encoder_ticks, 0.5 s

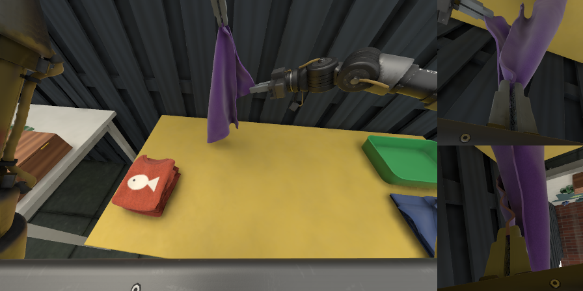R joints 103 48 -101 103 -23 9 91, 642 -133 1140, 45 78 -44, -88 47 -6, 3. L joints 137 -14 -134 36 -61 65 150, 654 -12 1337, 33 -26 -91, 14 96 -23, 4. Torso joints 727. Base. Camera 127 0 1419, 65 0 -76, 0 -100 0
3223,2589,904,3215,1791,2147,3089,3,3607,1888,524,2455,1356,2784,3751,4,727,0,0,2048

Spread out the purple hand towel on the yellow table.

3329,2593,862,3164,1688,2273,3044,0,3616,1904,513,2511,1437,2761,3607,0,727,0,0,2048
